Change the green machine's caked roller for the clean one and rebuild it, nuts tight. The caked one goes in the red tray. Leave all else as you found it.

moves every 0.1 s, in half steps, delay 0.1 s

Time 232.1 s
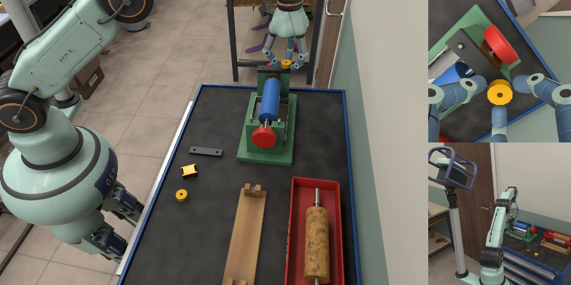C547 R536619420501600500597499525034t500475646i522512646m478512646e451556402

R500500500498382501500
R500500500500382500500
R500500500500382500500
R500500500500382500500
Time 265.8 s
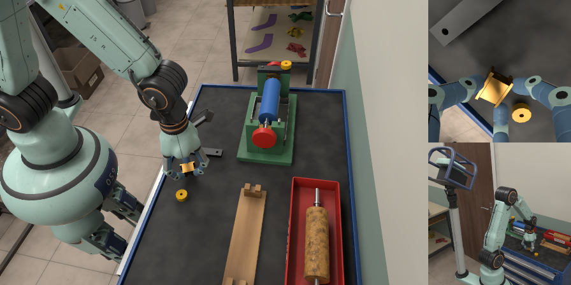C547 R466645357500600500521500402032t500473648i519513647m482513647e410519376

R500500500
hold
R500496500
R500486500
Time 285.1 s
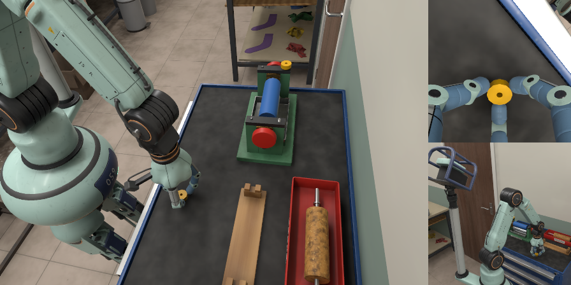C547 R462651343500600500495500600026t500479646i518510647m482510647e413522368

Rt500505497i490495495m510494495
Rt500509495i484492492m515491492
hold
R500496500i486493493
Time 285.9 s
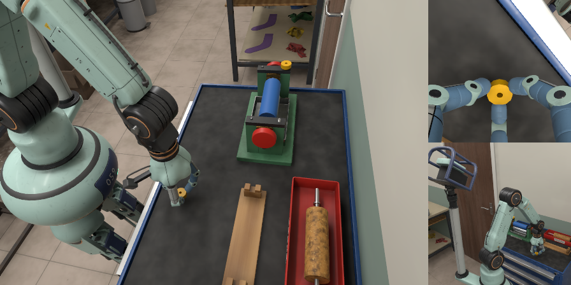C547 R462648343500600500495500600023t500480645i517510646m483509646e411521369

R500492500
hold
hold
R504484502
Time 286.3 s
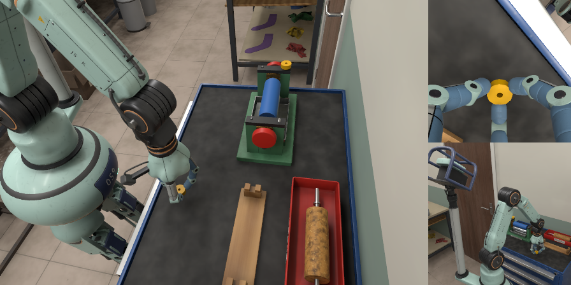C547 R462646343500600500495500600023t500480645i517510646m483509646e410520370

R513468505500494500500
R540458518500476500500
R572454533500458500500
R599450543501446502500
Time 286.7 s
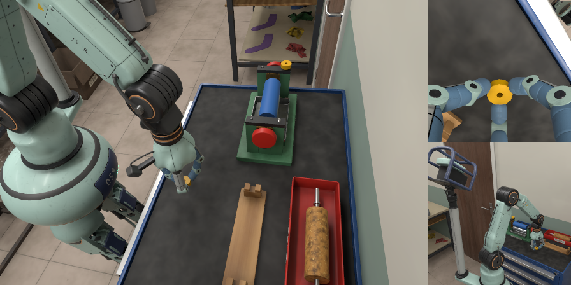C547 R471637347500600500478501598023t500480645i517510646m483509646e410520373

R612448548501440502500
R616446550500436500500
R617442552500434497500
R615442551502434499500
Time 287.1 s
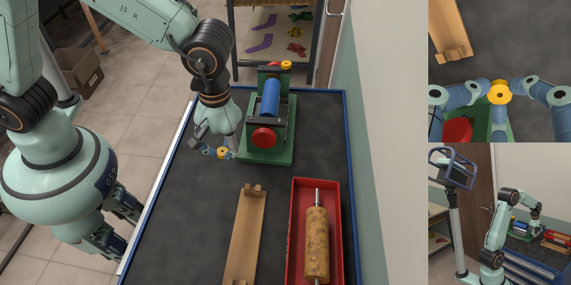C547 R493626356499600499440500580023t500480645i517510646m483509646e418523375

R611446549502438499500
R603452545502444499500
R591458539500450497500
R563472527500464497500
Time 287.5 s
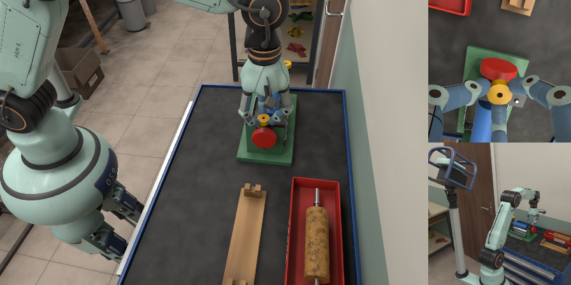C547 R516615366499600500411499546023t500480645i517510646m483509646e431532378

R538486515502480499500
R516494506502492499500
hold
R500500500
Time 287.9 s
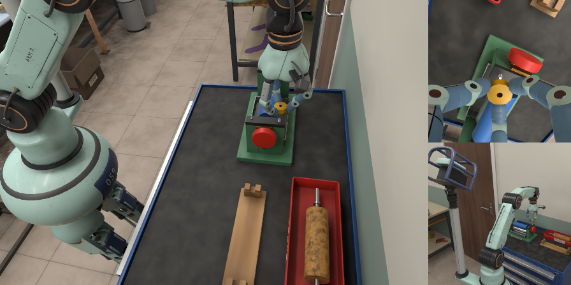C547 R523612369500600500405500533023t500480645i517510646m483509646e438538379

hold
R500502500
R499510498i486492493m513494494
R499520498499500498500
R499522498
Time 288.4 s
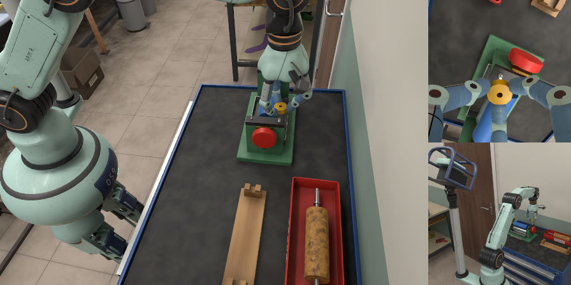C547 R523613369500600500406500533023t500480645i517510646m483509646e438538379

R500518500
R500516500
R500512500
R500506500
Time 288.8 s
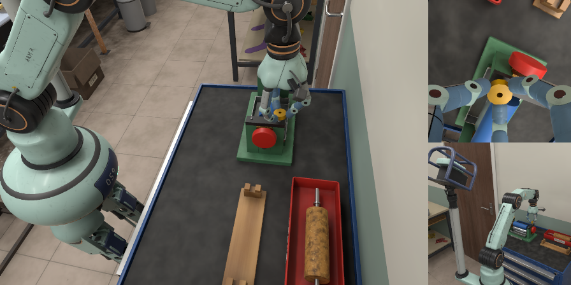C547 R523617369501600500406501533023t500480645i518509646m484509646e439539379

R500504500
R500506500
R500508500t500508497i485494493m512492494
hold
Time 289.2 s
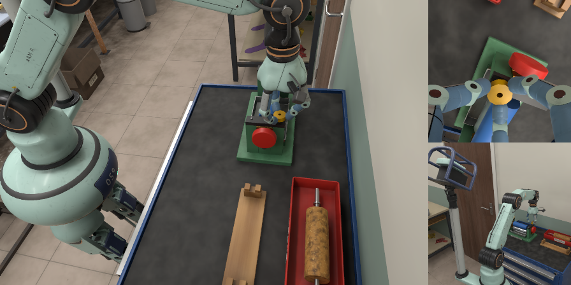C547 R523619369501600500406501533023t500481645i517509646m484510646e439539379

hold
R500502500500550500500
R500502500500600500500
R502504499500616500500
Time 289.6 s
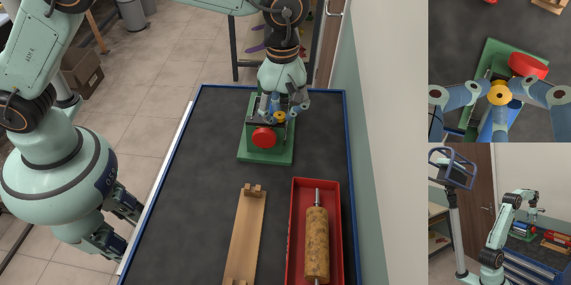C547 R523619369501600500412501547023t500480645i517509646m484510646e439539379

R502504499500618500500
R500504500500620500500
R500504500501618502500
R500504500501618502500i485495493m512491493
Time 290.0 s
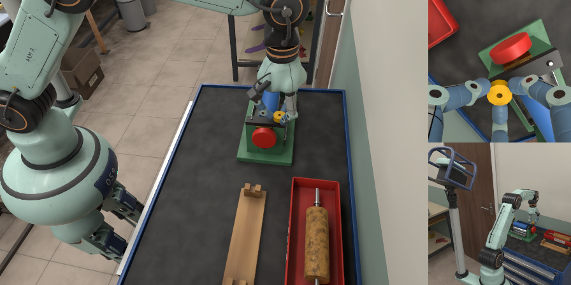C547 R523619369501600499492501600023t500480645i517509646m484510646e439539379

R500504500500618500500
R500504500500618500500
R500504500500620500500
R500504500500618500500
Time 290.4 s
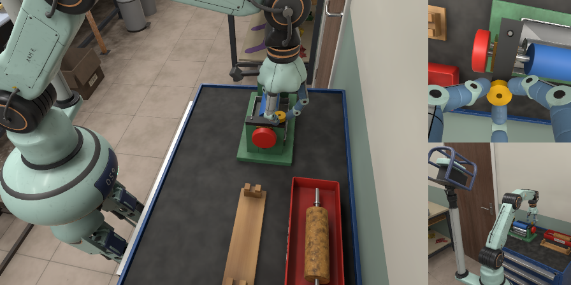C547 R523619369500600499573500569023t500481645i517509646m483509646e439539379

R500502500500618500500
R500502500502618499500
R500504500502620499500
R500504500500620500500
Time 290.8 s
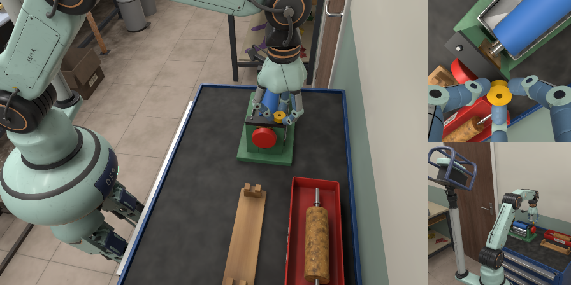C547 R523619369500600500600500498023t500480645i516509646m483509646e439539379

R500504500500620500500
R500502500500620500500
R500502500500618500500
R500504500500618500500
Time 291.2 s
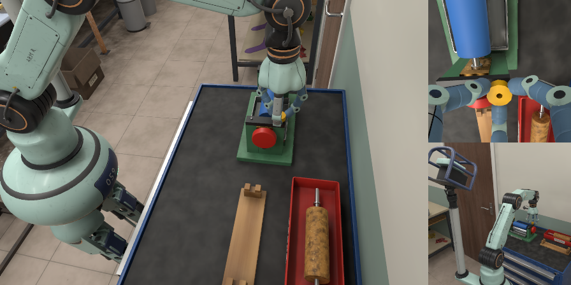C547 R523619369500600500551500414023t500480645i517509646m483509646e439539379

R500504500500618500500
R500504500502620499500
R500504500499618498500i485496494m512491494
R500502500500618500500
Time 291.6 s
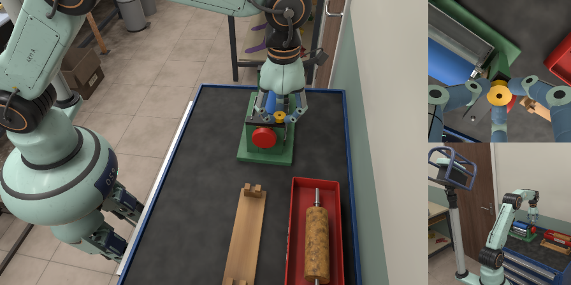C547 R523619369500600500475500403022t500480645i516509646m483509646e439539379

R500502500500618500500
R500504500500620500500
R500504500500612500500
R500504500500570500500
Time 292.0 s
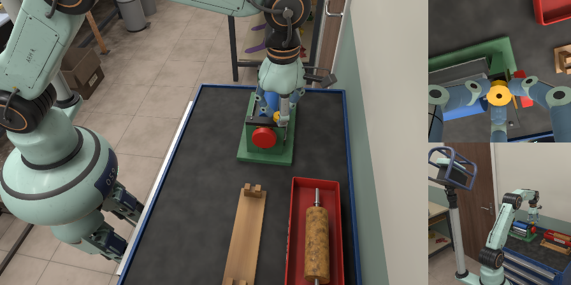C547 R523619369500600500409500459023t500480646i516510646m483509646e439539379

R501504502500524500500
hold
hold
R500504500500498500500t500507497i490496495m510494495
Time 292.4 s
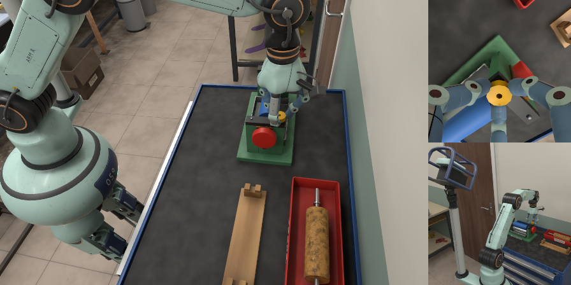C547 R523619369500600500401500490023t500480646i516510646m483509646e439539379

R500504500500488500500t500502499i496499499m503498499
R500502500500446500500t500499500i501501500m499500500
R500502500500404500500t500497500i503502500m498502500
R501502502500384500500t500497500m498502500
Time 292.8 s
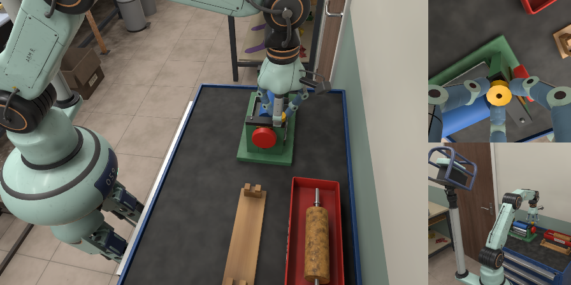C547 R523619369500600500407500464026t500479646i517511646m481508646e439539379

R501500502500380500500
R500498500498380501500t500499500
R500498500498380501500i502500500m499502500
R500500500500382500500t500499500m499502500
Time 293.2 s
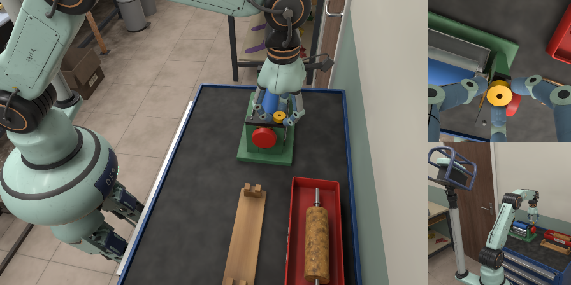C547 R523619369500600499482499402030t500477646i519512646m479510646e439539379

R500500500500384500500t500499501i502500501
R500500500500382500500
R500500500501382502500
R500500500501382502500t500499500
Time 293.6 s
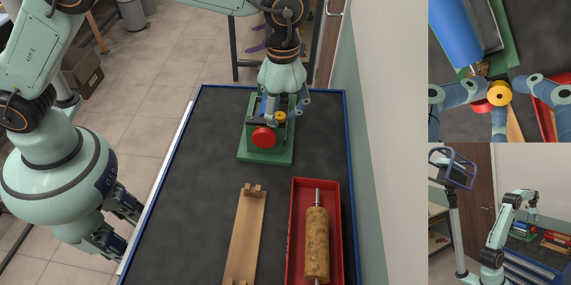C547 R523619369500600500556499417033t500476647i521512647m479512646e439539379

R500500500500380500500
R500500500500380500500
R500500500500382500500
R500500500500380500500
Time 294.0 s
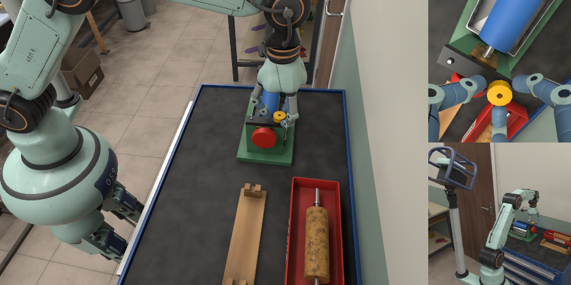C547 R523619369500600500600500492034t500475646i521512647m479512646e439539379

R500500500498380501500
R500500500498382501500
R500500500500382500500
R500500500500380500500
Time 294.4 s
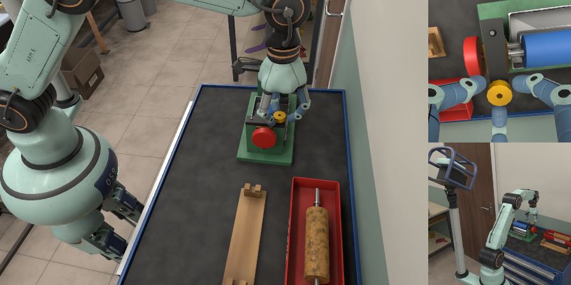C547 R523619369500600499560500580034t500475646i521512647m479512646e439539379

R500500500500382500500
R500502500500382500500
R500500500500380500500
R500500500498382501500
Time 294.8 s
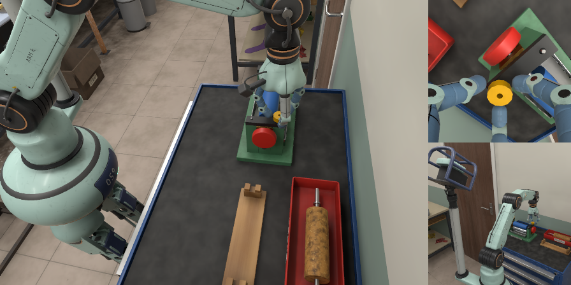C547 R523619369500600500486500599034t500475646i521512647m479512646e439539379

R500500500498380501500
R500500500500380500500
R500500500500390500500
R500500500500432500500
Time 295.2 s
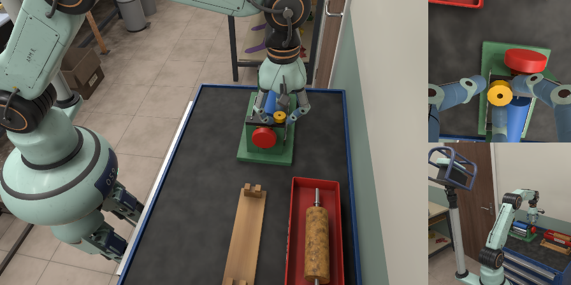C547 R523619369500600500414500551034t500475646i521512647m479512646e439539379

R500500500500476500500
hold
hold
R500500500500502500500t500505500i495497500m504498500
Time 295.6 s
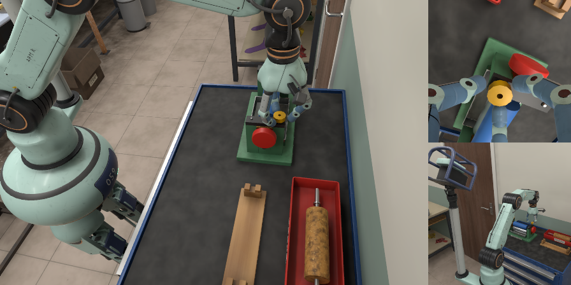C547 R523619369500600500405500533034t500475646i521512647m479512646e439539379

hold
R500500500500502500500i495497499m504498500
R500500500500504500500t500505500m504498500
Rt500502500i499500499m501500500
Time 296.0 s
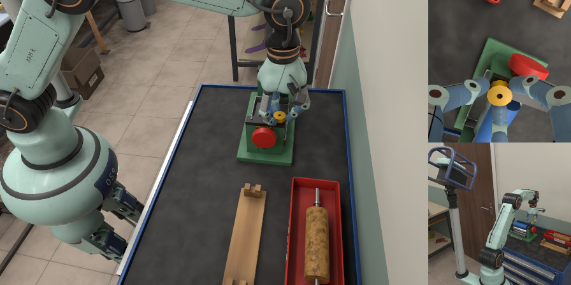C547 R523619369500600500406500534026t500479647i518510647m481511647e439539379

R500500500500510500500t500504498i493497497m506497497
R500502500500552500500t500507496i488493494m511494494
R500502500500596500500m510494495
R500500500500614500500i488494495m509493495
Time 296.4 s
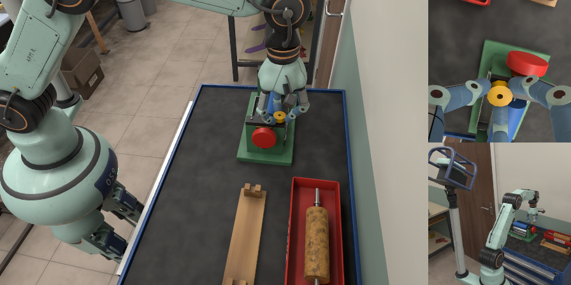C547 R523619369500600500419500559023t500481646i517509646m483511646e439539379

R500498500500616500500t500508497i487495494m510492495
R500500500500618500500t500509496i485494493m511491494
R500500500500618500500m512491494
R500500500500618500500i485494493
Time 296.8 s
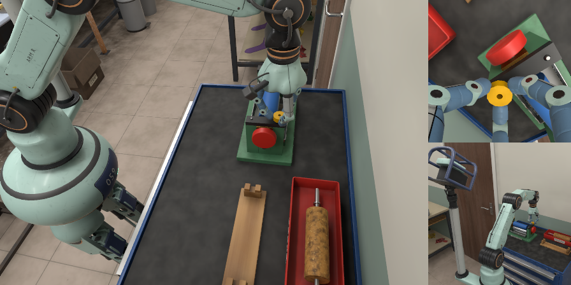C547 R523619369500600499494501600023t500481646i517509646m484510646e439539379

R500500500500618500500
R500500500499616498500
R500500500499620498500
R500500500502618499500
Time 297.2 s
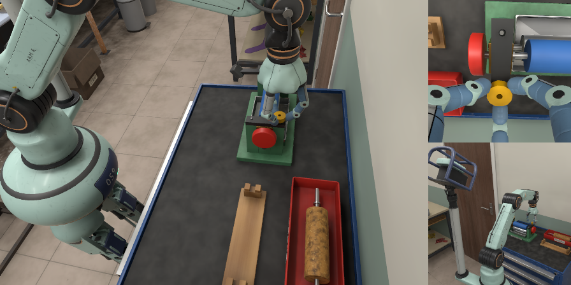C547 R523619369500600499574501568023t500481646i517509646m484510646e439539379

R500500500502620499500
R500500500500618500500
R500500500500618500500
R500500500500618500500
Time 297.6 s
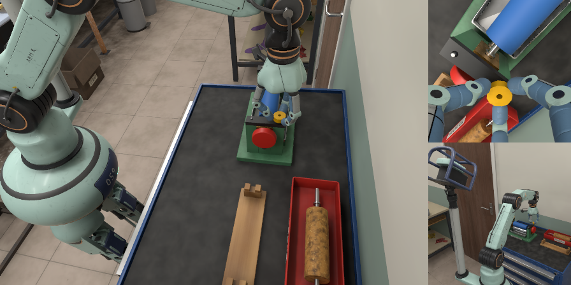C547 R523619369500600499597500474022t500481646i517509646m483510646e439539379

R500500500500618500500
R500500500502620499500
R500500500502618499500
R500498500500620500500
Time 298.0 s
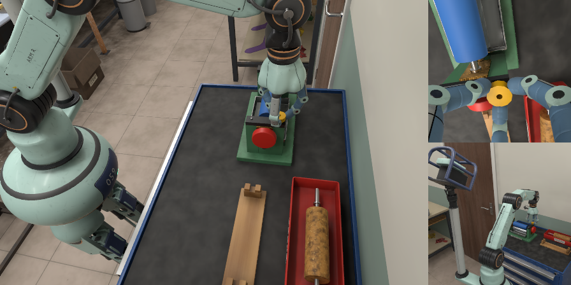C547 R523619369500600500541500409022t500481646i517509646m483510646e439539379

R500500500500620500500i485495493m511490493
R500500500500620500500
R500498500500618500500
R500500500500618500500
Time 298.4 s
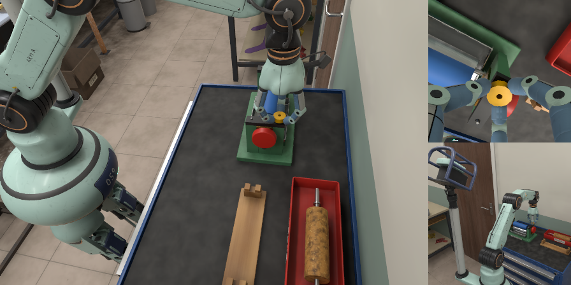C547 R523619369500600500453500412023t500481646i516509646m483509646e439540379

R500500500499618498500
R500500500499618498500
R500500500500608500500
R500498500500568500500m513492493
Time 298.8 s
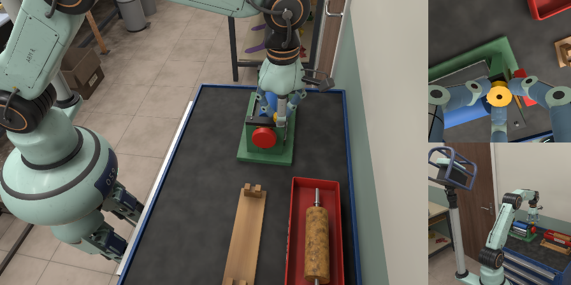C547 R523619369501600500405500469023t500481646i516510646m483509646e439539379

R500498500500524500500
R500500500500504500500t500508497i488495495m511493495
Rt500506498i490496496m509494496
hold
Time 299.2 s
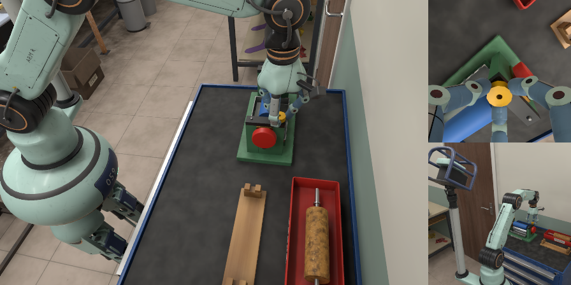C547 R523619369500600500401500489023t500481646i516510646m482510646e439539379

Rt500505498i492497497m507495497
R500500500500498500500t500502499i497499499m502498499
R500500500500490500500t500499500i501500500m499500500
R500500500500450500500t500497500i503502500m497502500
R500500500500406500500t500496500
R500500500500384500500
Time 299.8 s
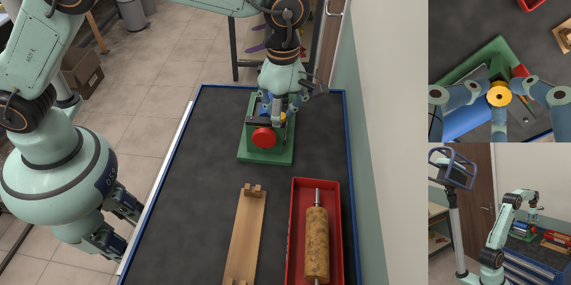C547 R523619369500600500407500464028t500478646i518511647m480511647e439539379

R500500500500380500500i503501500m499501500
R500500500500382500500m499501500
R500500500498382501500t500499500i502501500
R500500500498380501500
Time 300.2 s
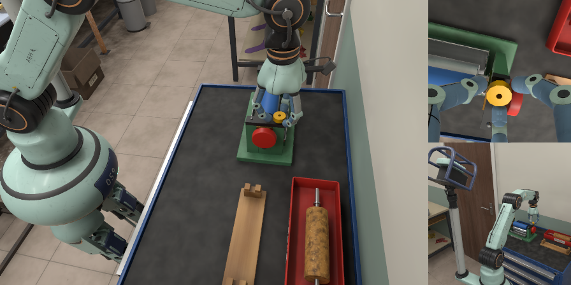C547 R523619369500600500470500404033t500476646i521512647m479512647e439539379

R500500500500382500500
R500500500501382502500
R500500500501380502500
R501500502500382500500
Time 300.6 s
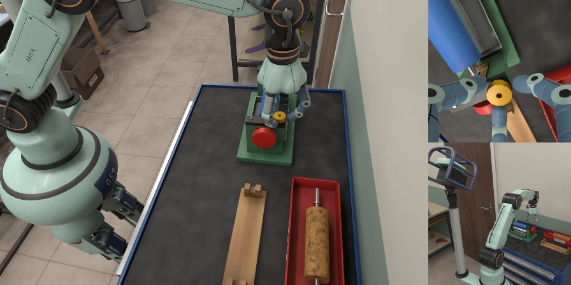C547 R523619369500600500556500417034t500475646i522513647m479512647e439539379

R500500500500382500500
R500500500500380500500
R500500500500382500500
R500500500500382500500
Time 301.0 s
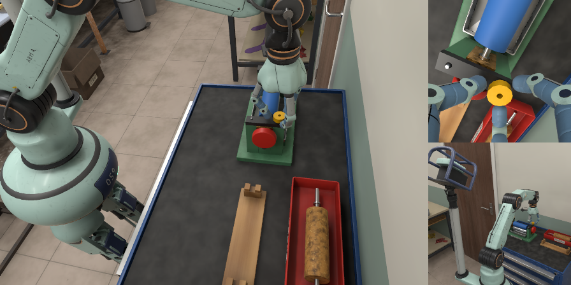C547 R523619369500600500600500493034t500475646i522513647m479512647e439539379

R500500500498382501500
R500500500498382501500
R500500500500382500500
R500500500500382500500
